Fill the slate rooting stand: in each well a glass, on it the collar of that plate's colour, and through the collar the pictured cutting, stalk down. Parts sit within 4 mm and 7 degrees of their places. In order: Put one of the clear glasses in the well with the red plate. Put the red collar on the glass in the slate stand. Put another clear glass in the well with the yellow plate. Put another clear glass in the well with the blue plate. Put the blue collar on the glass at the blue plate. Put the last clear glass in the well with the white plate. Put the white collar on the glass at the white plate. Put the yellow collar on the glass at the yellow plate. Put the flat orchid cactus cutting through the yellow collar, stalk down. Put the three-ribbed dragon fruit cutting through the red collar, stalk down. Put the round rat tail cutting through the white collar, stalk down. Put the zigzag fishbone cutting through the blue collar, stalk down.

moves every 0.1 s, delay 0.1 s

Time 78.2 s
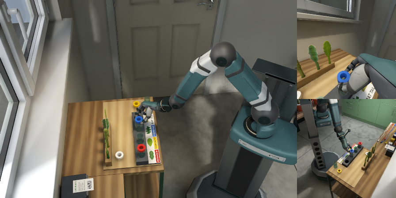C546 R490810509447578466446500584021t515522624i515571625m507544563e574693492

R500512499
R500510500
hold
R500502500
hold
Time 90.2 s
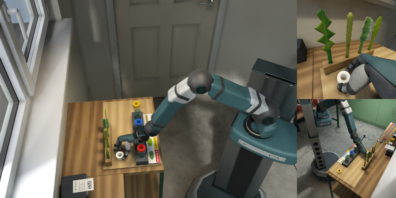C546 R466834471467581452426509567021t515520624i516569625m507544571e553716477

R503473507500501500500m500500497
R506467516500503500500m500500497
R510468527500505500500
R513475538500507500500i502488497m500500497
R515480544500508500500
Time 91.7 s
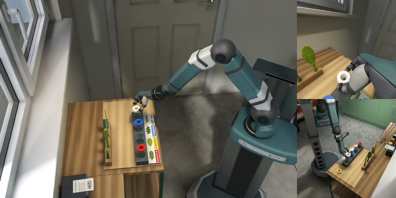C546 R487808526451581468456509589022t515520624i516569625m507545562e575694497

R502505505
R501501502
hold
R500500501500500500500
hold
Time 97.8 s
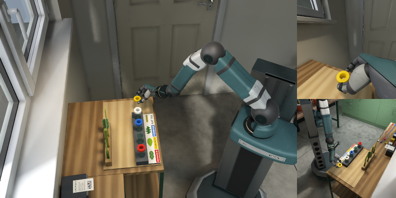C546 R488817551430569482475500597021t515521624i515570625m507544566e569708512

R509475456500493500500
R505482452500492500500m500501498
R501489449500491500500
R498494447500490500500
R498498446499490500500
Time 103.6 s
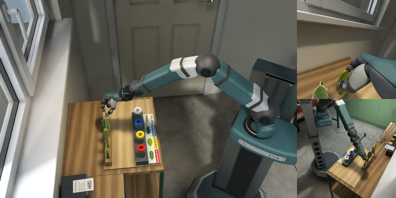C546 R448799511462586466434500575011t515528624i516564625m507543573e561707492

hold
Rt500502501i500499501m500500501
Rt500505500i500496500
Rt500506500i500495500
Rt500505500i500495500
Rt500504500i501495500
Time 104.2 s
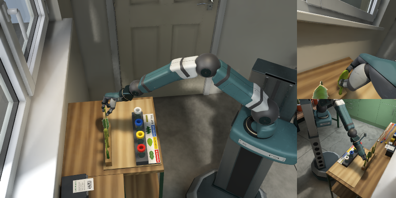C546 R448799511462586466434500575006t515532624i515562625m506543574e561707492

Rt500504500i501495500
Rt500504500i501495500
Rt500504500i500495500
Rt500505500i500495500
Rt500505500i501495500
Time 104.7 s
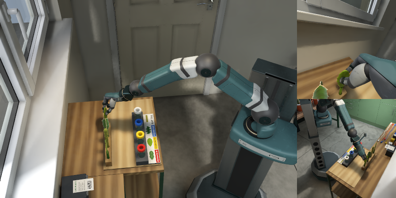C546 R448799511462586466434500575000t515538625i516555626m506543574e561707492

Rt500505500
Rt500503498i501496498
Rt500506497i501492497m500500497
hold
R500493500t501508498i501492498m500500497
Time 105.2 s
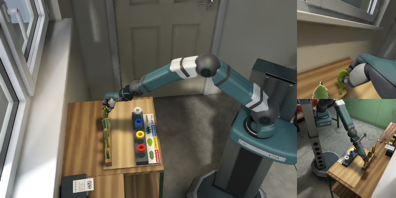C546 R448799511462586466434500575000t515540624i517552625m506543573e561707492

R500481500m500500497
R501468499m500500497
R502459498501499500500
R507458494m500500497
R517463487500499500500
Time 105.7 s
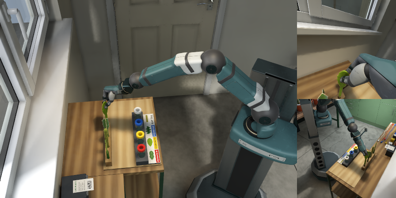C546 R449785511462586466433500574000t515539625i517552626m506543568e565702491

R528470480500498500500
R538476475500497500500m500501498
R544479474500497500500
R546480475
R547481476500498499500
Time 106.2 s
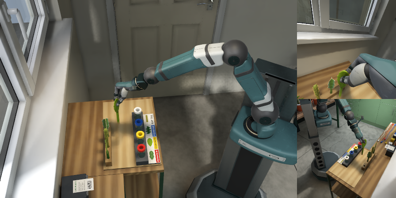C546 R467770500462586465430499572000t515539625i517552626m506544565e582686485

R548483477500497499500
R545492480
R537505483500498499500
R524516487
R511521492500499499500
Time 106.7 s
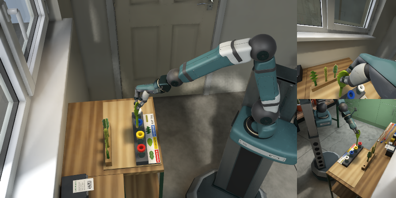C546 R490767490464586463428499569000t515539625i517552626m506545565e604676479

R503518496
R501509499
hold
hold
hold
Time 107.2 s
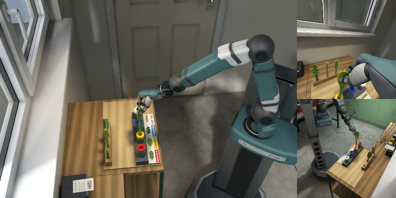C546 R492773488465586463427500568000t515539625i517552626m506545565e603676479

R500505500
R501511500499501500500
R500514500
R500516500
R500522500
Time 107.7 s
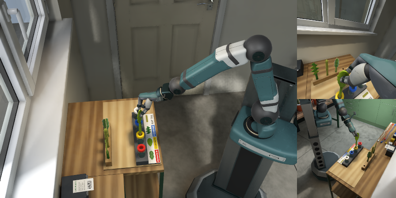C546 R492778488465586463428500569000t515539625i517552626m506545565e601677480

R500528500
R500532500
R500532500
R500525500
R500518500
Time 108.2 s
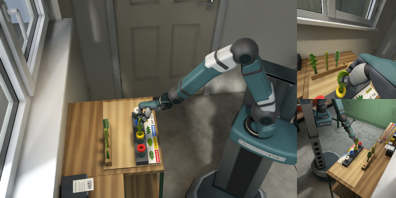C546 R492793488465586462428500569000t515539625i517552626m506545565e590681481

R501510500
hold
hold
Rt501504499i500497499
Rt499500500i500501500
Rt500498500i500502500
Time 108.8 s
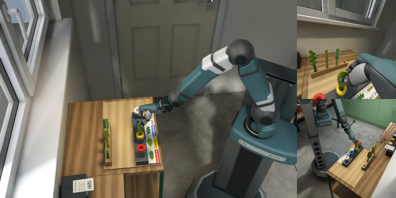C546 R492796488465586463428500569000t516539625i517552626m506545565e587683482

Rt500496500i500505501
Rt500491499i498513500m500500502
Rt500491499i498516499m500499505
Rt500496499i499511498m500499507
Ri500504500m500499504
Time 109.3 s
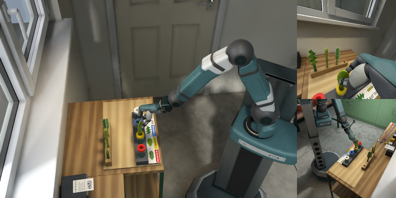C546 R492796488465586462428500569006t515531625i516559626m506544567e587683482

Rt500502500i500499501m500499503
Rm500500502
Rm500500502
Rm500501502
R500493500
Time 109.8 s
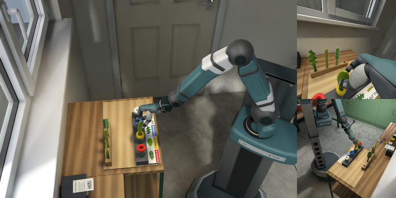C546 R492796488465586463428500569007t515531624i516563626m507543573e587683482

R500482500
R500475500
R500475500
R500482500
R500491500
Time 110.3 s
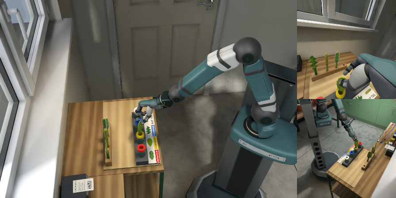C546 R493787488465586463428500569007t515531624i516563626m507544574e593680481

hold
R499500500
hold
R496497502499501501500t500488500i500511500
R490491506498503502500
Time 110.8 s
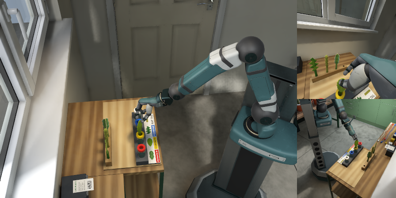C546 R492785488465586463428500569007t515531624i516563626m507544574e595679480

R481492511497505504500t500490500
R471498515496507506500
R464508516495507506500
R463519516495507506500
R464526516496506506500
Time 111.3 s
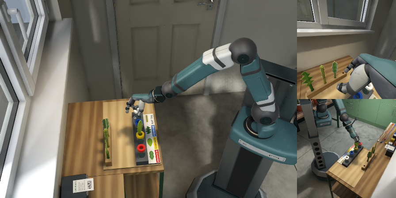C546 R480784494455580461434500576024t515519624i516574626m507544574e587683483

R466530516496505505500
R469531514497504504500
R472531510498503504500
R477526505
R484519499499500501500
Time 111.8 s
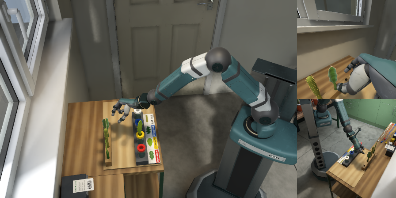C546 R461799501445574460441500581025t515519624i516574626m507544574e568698488

R491511497
hold
hold
R500500500
R500500500
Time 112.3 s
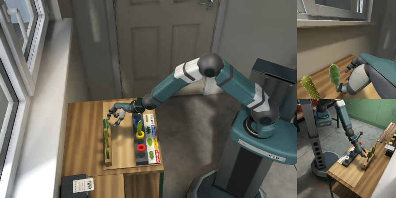C546 R457804500445573459441500581025t515519624i516574626m507544574e563703488

R498503498501499500500t500504500i500497500
R494507495t500508499i500493499m500500498
R489511492500498500500t500503500i500497500m499500500
R487513491t500506499i500494499m500500498
R488513491500498500500t500499500i499501500m500500501
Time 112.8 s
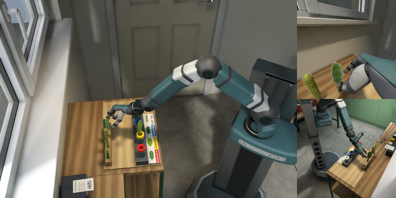C546 R454807498446573459439500580017t515525624i516569625m506544573e561706488

R491510492
R494506495
R497503498
R499500500500500501500
hold
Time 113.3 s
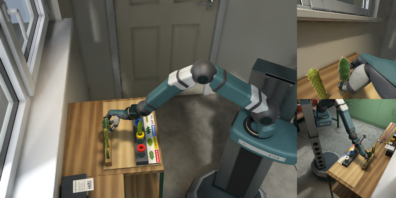C546 R450812495446573457438500578018t515524624i515570625m506544574e557711487

hold
Rt500504500i500495500
hold
Ri500495500
Rt500503500i500495500
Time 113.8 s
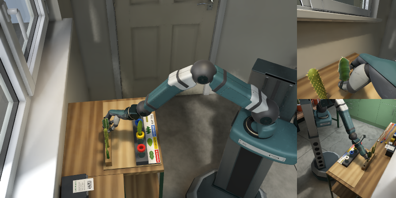C546 R450812495446573458438499578013t515527624i515566625m506544574e557711487

Rt500503500i500495500
Ri501495500
Rt500503500i501494500
Rt500501500i500498499
Rt500504499i500496498m500500498
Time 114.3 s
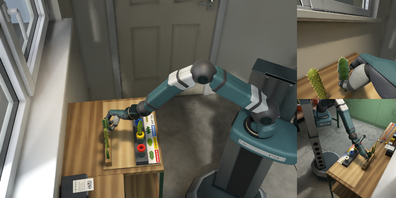C546 R450812495446573458438499578008t515529624i516561626m506544574e557711487

Rt500503499m500500497
R500494500t500505499i500496499
R500482500t500503500i500497500m500500497
R501470499i500498500m500500497
R501460498
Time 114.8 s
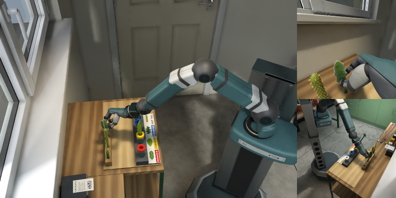C546 R450809495446573458438500578004t514531624i516557625m506544571e558709487

R507460494500499500500t502503499i501497499m500500498
R517465487500498499500t501504499i500496499m500500498
R528473479500497499500i501496499m500500497
R537482473500496500500
R543487473500496500500t500503499i500497499m500500498
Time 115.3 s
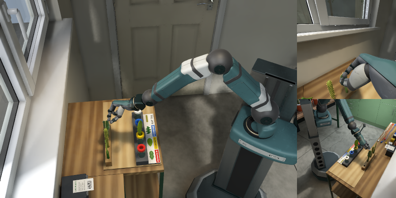C546 R459789489447573456435499576000t516536623i517553624m507544567e570695483

R537491480t500497501i499505502m500500501
R519496490t499500501i499502502m500499508
Ri500501502
Rt500503501i501497501
Rt500503501i500496500
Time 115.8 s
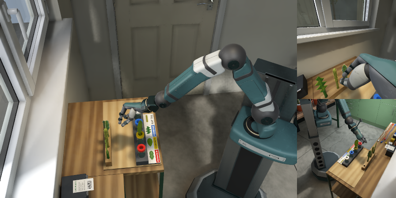C546 R471786482449573454433500574000t515536624i516554626m507543573e580687480

R501500499t500504500
R499502503t500493500i499507500 B500500500
R494508511501501499500t500483500i499520500
R490516519501502498500
R485524528501503498500
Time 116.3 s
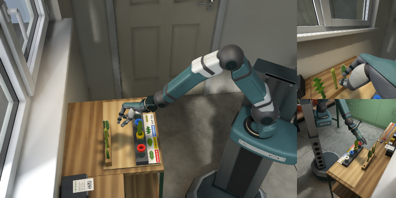C546 R469788485449574456434500575009t515529625i516562627m507543574e579688481

R482529534502504498500
R480530534502503498500
R482527527502502498500
R485522513
R489516503
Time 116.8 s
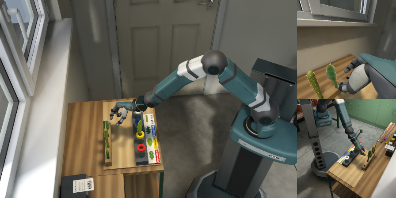C546 R460803500450577460438500578021t515521625i515572626m507543574e566700487

R494508500
R498502500500500500500
hold
hold
R496504497501499500500t500502500i500498500
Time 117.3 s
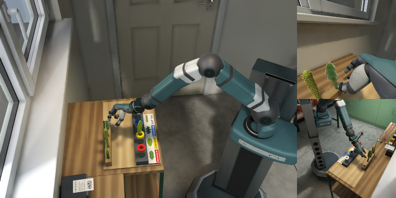C546 R457806500450577460438500578021t515521625i515572626m507543574e563704488

R492509493501498500500t500506499i500494499m500500499
R489513490500498500500t500505500m500500501
R488514489500498500500t500504499m499500500
R489512491500498500500t500502500i499499500m500500501
R492509493t500502500i500497500m500501500
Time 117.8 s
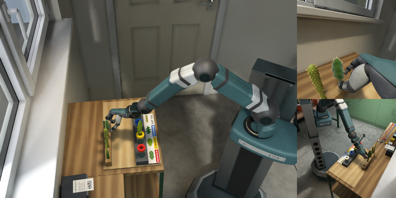C546 R452812495452578459435500576013t515526624i516567625m506543574e559709487

R496505496t500498500i500501500
R499501499500500500500t500503499i500497499
Rt500499500i500501500
Rt500500501
Rt500502501i500498501
Rt500504500
Rt500506500i500496500
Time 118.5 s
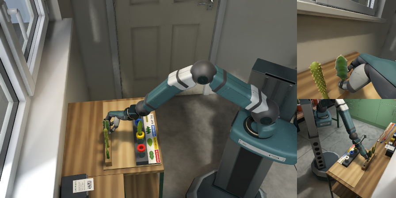C546 R451814494452578459434500575013t515527625i515566625m507544574e557711486

Rt500505500i500494500
Rt500504500
Rt500504500i501495500
Rt500505500i500500499
Rt500502499i501495499
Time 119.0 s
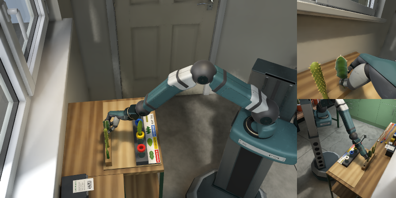C546 R451814494452577459434500576004t515533625i515560626m507544574e557711486

Rt500506498i501491498m500500498
Rt500505498i501491498m500500497
R500498499t500507498i501491497m500500497
R500488499t501508498m500500497
R500475499m500500497
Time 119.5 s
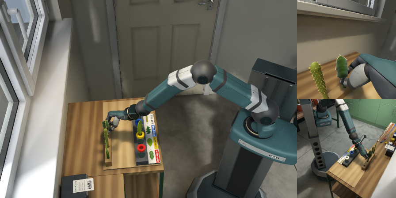C546 R451813494452578459434500576000t515536624i516557625m507544571e557711486

R501464500m500500497
R502459498t501505499i501496499m500500497
R507460493500499500500t501503499i501497499m500500497
R515465486500498500500
R525473478500497500500m500499500
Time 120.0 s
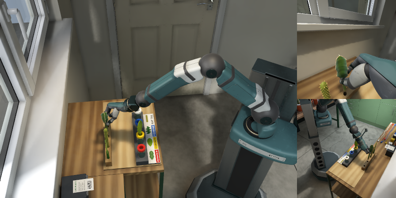C546 R452796493452577458434500575000t515536624i516557625m507544567e565701485

R534479473500496500500i500496499m500500501
R540483472500496499500t500505499i500495499
R544485473500496499500t501506498
R547490474500496500500i501493498m500500498
R548494475500496500500t501507498
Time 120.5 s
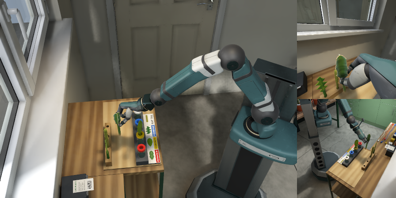C546 R471784480455578456429500571000t515536624i516557626m507544567e581686479

R546500476500496499500i502491497m500500497
R541505479500496499500t501507498
R528511485t501508498m500501498
R514514492
R505510496t500507498i500493498
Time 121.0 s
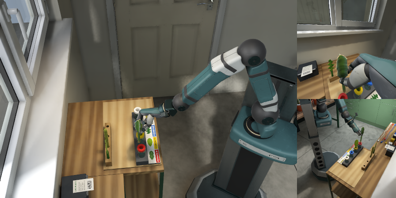C546 R492784470458578453425499566000t516536624i517557625m507544564e595679476

Rt500504499i500496499
R501500499500500500500t500503499m500499502
Rm500499503
Rt501503499m500499503
R500502500498501500500m500500503
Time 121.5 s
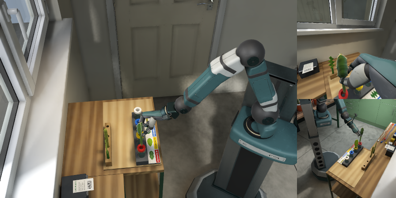C546 R495787469458577452425500566000t515536624i516557626m507545564e594679476

R501503500497502501500
R501505500497503502500
R501505501497503502500
R501507501498502501500
R501507500
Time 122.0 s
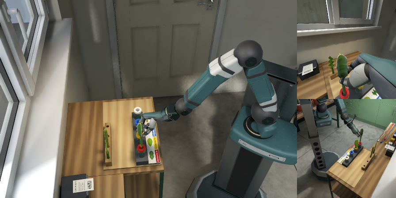C546 R495789469455575451427501568000t516536624i516557626m507544568e592680476

hold
R500501500
hold
hold
R499507500
R500514500501499500500
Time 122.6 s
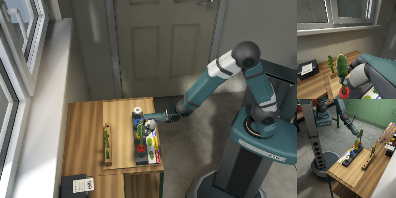C546 R495791469454574450428502569000t516536624i516557626m507544568e591681476

R500521500501499501500
R500525500
R500528500
R500529500
R500525500
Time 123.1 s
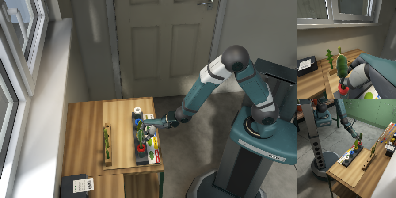C546 R495802469454574451427501569000t516536624i516557626m507544568e580687476

R500518500
R501509500
hold
hold
hold
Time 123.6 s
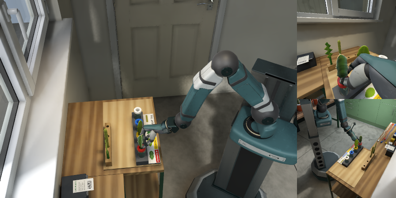C546 R495810469454574451427500569000t516536624i516557626m507544568e574692476

Rt500503499i500497499
Rt500501500i500499500
R500500500t500499500i500501500
Rt500497500i500503500
Rt500495500i499505500
Rt500490500i499511500m500500502
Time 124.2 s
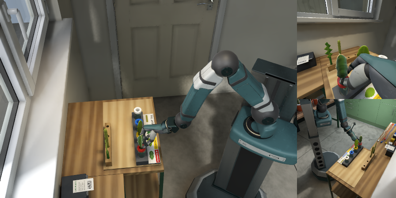C546 R495810469454574451427501569002t516534624i516558626m507544568e574692476

Rt500493500i500509500m500499504
Ri500505499
Rm499499503
Rm499500502
R501500501m500500502
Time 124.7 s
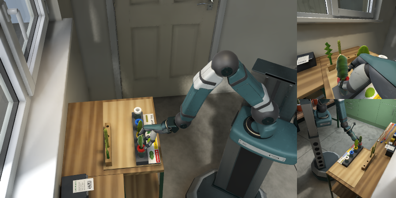C546 R495810469454574451427501569014t516526624i515567625m507543572e574692476

R506500506500501500500
R511499511500502500500m500500501
R512498513500503500500
R510498512500503500500
R506500507
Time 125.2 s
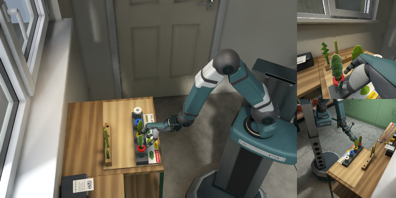C546 R499810473453574452429500571015t516526624i515568625m506543574e575691478

hold
hold
hold
R505490500t500496500i500504500
R509479499
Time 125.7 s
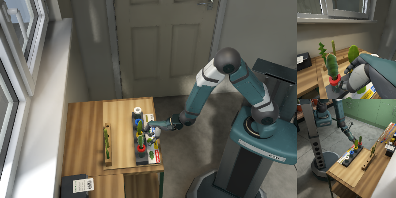C546 R500810475452574453430501572015t516526624i515568625m506543574e576690479

R509466499
R504458499499500501500
R492455500
R480457501499500501500
R468466504499501501500
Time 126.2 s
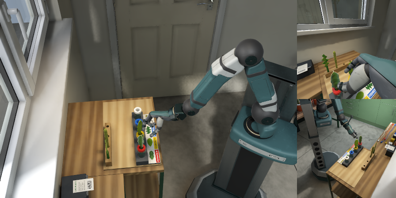C546 R501790475451573453431500572020t515522624i515572625m506543574e593680477

R459477508
R454490512500502500500
R452500514500502501500
R453507515500502501500
R454512516500502501500
